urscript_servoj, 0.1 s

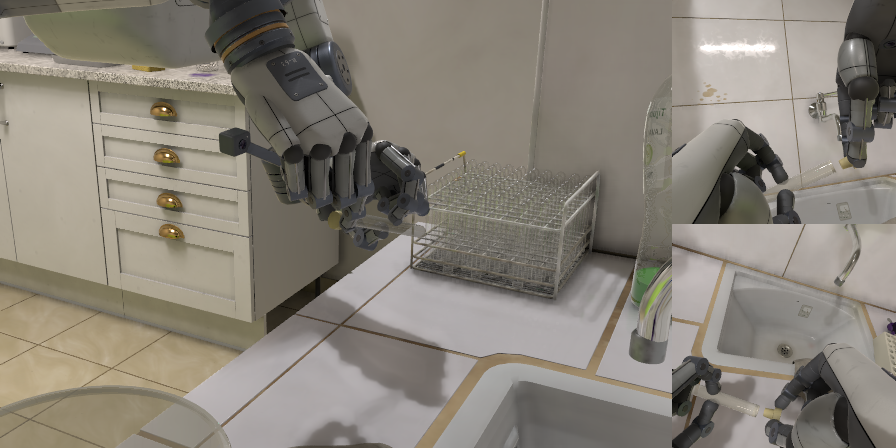R joints 12 67 -24 123 42 -70 69, 415 -258 157, -1 23 -97, 93 -36 -9, 3, tips 15 33 124, 16 59 125, 7 44 64, -10 42 57, -22 41 52. L joints 21 -1 -74 71 -89 -45 141, 442 -195 125, 62 -64 -45, -65 -10 -75, 1, tips 17 -34 106, 19 -55 108, 6 -45 62, -11 -43 56, -22 -41 51. Torso joints 728. Camera 699 -798 358, -44 84 -33, 88 47 1
servoj([0.2165, 1.1750, -0.4126, 2.1545, 0.7384, -1.2189, 1.2091]) # right
rq_move(246) # right
set_thumb([0.015, 0.033, 0.124]) # right
set_index([0.016, 0.059, 0.125]) # right
set_middle([0.007, 0.044, 0.064]) # right
set_ring([-0.010, 0.042, 0.057]) # right
set_little([-0.022, 0.041, 0.052]) # right
servoj([0.3695, -0.0176, -1.2972, 1.2322, -1.5526, -0.7897, 2.4615]) # left
rq_move(252) # left
set_thumb([0.017, -0.034, 0.106]) # left
set_index([0.019, -0.055, 0.108]) # left
set_middle([0.006, -0.045, 0.062]) # left
set_ring([-0.011, -0.043, 0.056]) # left
set_little([-0.022, -0.041, 0.051]) # left
set_torso([0.728])

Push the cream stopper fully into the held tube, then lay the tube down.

servoj([0.2154, 1.1707, -0.4157, 2.1572, 0.7265, -1.2230, 1.2158]) # right
rq_move(254) # right
set_thumb([0.015, 0.037, 0.123]) # right
set_index([0.016, 0.056, 0.124]) # right
set_middle([0.007, 0.044, 0.067]) # right
set_ring([-0.010, 0.042, 0.059]) # right
set_little([-0.021, 0.041, 0.053]) # right
servoj([0.3702, -0.0155, -1.2963, 1.2346, -1.5508, -0.7875, 2.4597]) # left
rq_move(255) # left
set_thumb([0.018, -0.039, 0.104]) # left
set_index([0.020, -0.050, 0.106]) # left
set_middle([0.007, -0.044, 0.063]) # left
set_little([-0.021, -0.040, 0.052]) # left
